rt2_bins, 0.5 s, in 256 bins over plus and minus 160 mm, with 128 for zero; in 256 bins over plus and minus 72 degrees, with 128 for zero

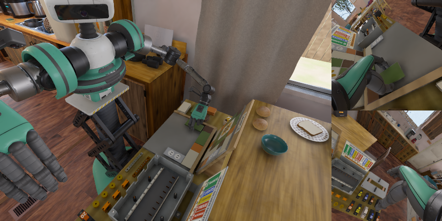R 408 -435 1291, 0 -1 -100, 100 0 0, 96, tips 15 -12 123, 21 106 124, 4 106 125, -13 107 122, -28 104 102. L 457 237 832, 0 0 -100, 0 100 0, 47, tips 15 -16 124, 24 -77 125, 6 -78 125, -10 -43 56, -22 -42 51. Base. Camera 680 -458 1556, -39 64 -66, 85 53 2

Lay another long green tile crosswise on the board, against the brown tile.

0 128 128 128 128 128 128 0 128 128 128 128 128 128 128 128 128 128 128 128 128 128 128 131 128 126 128 128 128 115 127 139 129 129 121 129 128 122 129 128 128 128 128 128 128 128 128 128
